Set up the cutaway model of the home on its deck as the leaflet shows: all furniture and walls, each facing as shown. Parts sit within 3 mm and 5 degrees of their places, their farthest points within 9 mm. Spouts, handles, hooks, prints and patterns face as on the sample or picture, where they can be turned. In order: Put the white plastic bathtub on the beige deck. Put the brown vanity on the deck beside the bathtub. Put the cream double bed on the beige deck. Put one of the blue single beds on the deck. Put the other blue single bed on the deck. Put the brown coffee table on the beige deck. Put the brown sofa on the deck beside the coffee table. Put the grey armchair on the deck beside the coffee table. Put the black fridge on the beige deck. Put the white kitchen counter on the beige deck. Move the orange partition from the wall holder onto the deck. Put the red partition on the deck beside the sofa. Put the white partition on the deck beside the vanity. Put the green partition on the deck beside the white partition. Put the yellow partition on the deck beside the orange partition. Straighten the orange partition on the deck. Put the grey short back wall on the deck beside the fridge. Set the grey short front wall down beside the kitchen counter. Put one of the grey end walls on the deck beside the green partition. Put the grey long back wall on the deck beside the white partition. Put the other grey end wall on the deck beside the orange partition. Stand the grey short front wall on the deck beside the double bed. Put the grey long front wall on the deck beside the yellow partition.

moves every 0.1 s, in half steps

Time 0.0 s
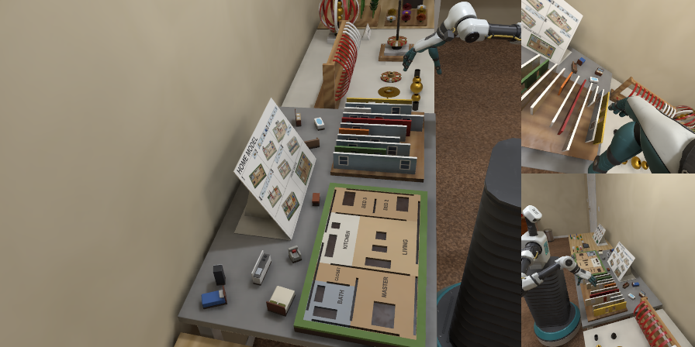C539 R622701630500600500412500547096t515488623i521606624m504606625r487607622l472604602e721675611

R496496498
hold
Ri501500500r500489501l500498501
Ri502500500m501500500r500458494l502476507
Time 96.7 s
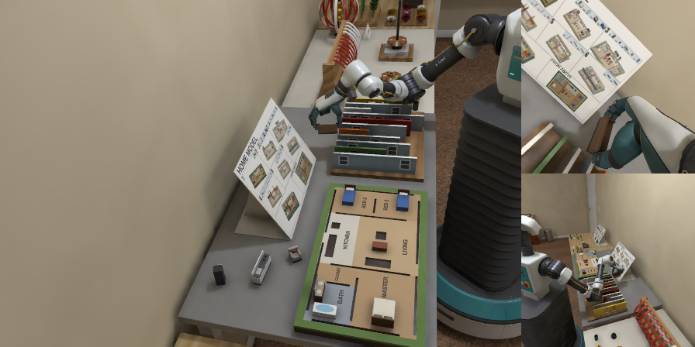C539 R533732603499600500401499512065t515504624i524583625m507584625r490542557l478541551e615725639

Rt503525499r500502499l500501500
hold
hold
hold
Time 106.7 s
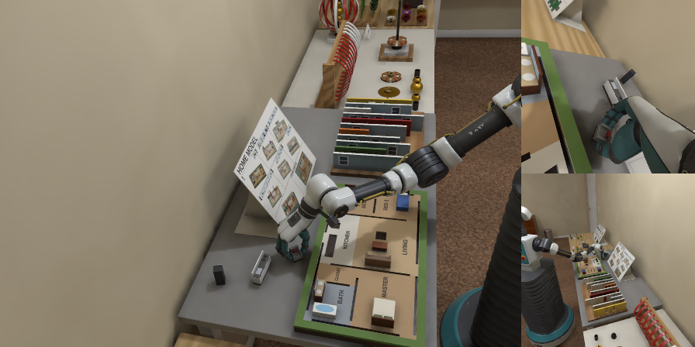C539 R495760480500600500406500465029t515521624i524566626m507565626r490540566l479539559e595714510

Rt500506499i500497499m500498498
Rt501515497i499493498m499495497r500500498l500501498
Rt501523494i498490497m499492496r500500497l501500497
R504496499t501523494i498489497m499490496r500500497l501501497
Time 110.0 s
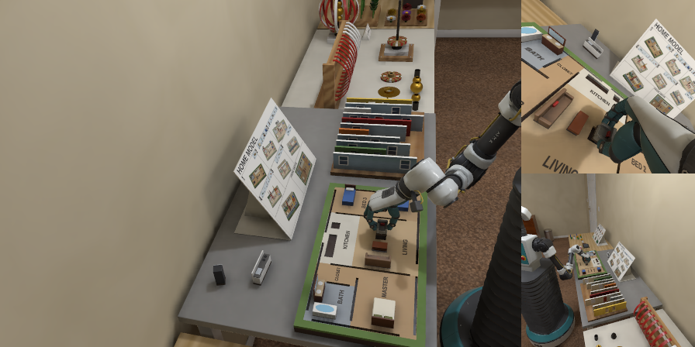C539 R560750490500600500404500527025t515524624i523564625m507564625r490543556l478542551e634739532

R501498497
R501498497
hold
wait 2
R502504499498504501500
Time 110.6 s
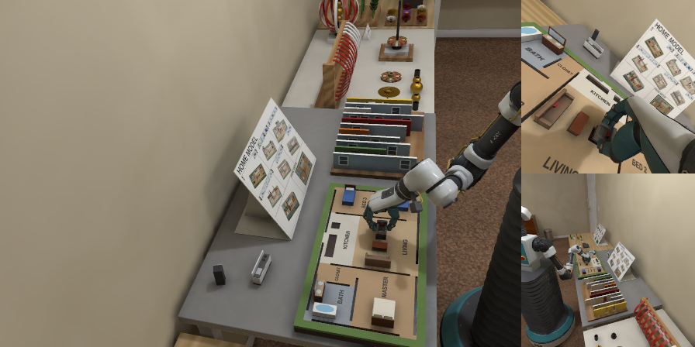C539 R559750489500600500404500527025t515524624i523564625m507564625r490543556l478542551e634739532

R501512497496506501500
R502516499
R502514499
R502512499
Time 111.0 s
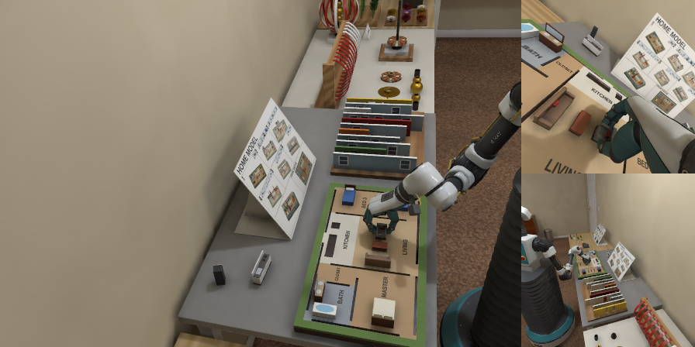C539 R559753489500600498404501530025t515524624i523564625m507564625r490543556l478542551e636740532

R502510499
R502506499
hold
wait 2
Rt501511497i500494498m499495498
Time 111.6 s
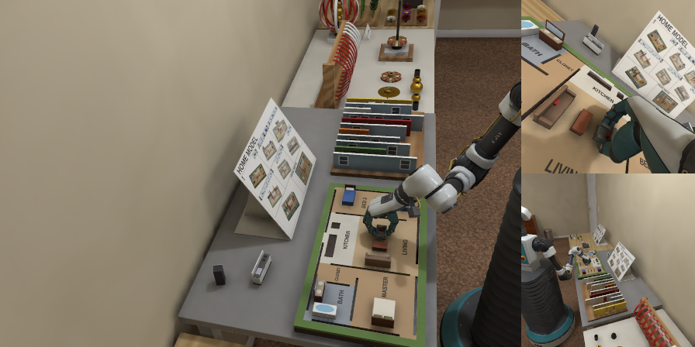C539 R559755489500600498404500530025t515524624i523564625m507564625r490543556l478542551e637740533

R502498499500502500500t500499500i500499500m500499500
Rt500498500i500502500m500502500
Rt500497500i499505500m500504500
R503496498t500491500i500513500m500513500r500499502l500499501
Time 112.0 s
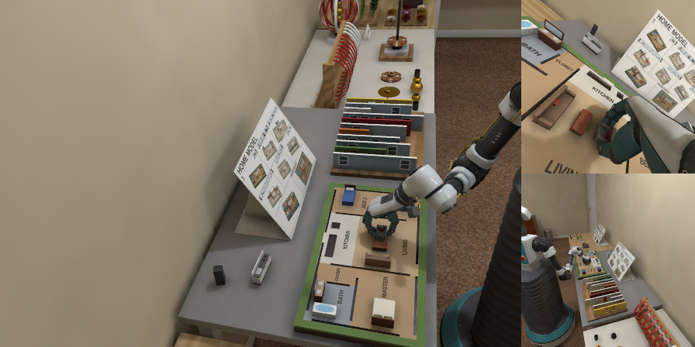C539 R559755489500600498405501530030t515521624i523566625m507566625r490543556l478542551e637740532

R503494498t500487500i500515500m500516500r500496503l500500503
R502478499t500492500m500511500r500499505l500499503
R497460499501498502500t501498500r500499503l501498506
R476444500501494502500r500501505
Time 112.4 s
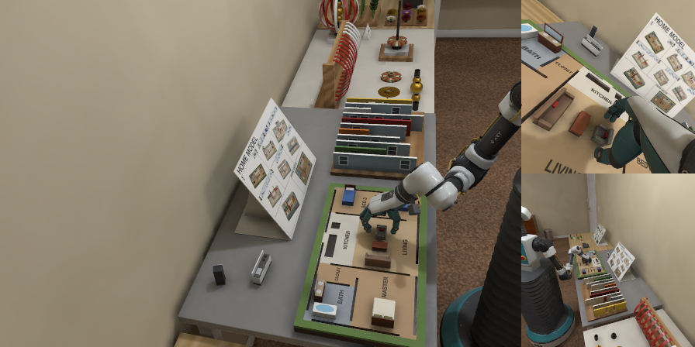C539 R559751489500600498405500530055t515511624i523581625m507581625r490541560l478540555e635740532

R450440501501490502500l500500503
R417454504501486502500r500501503l500500502
R397478506502482503500r500500502
R387492505501480504500
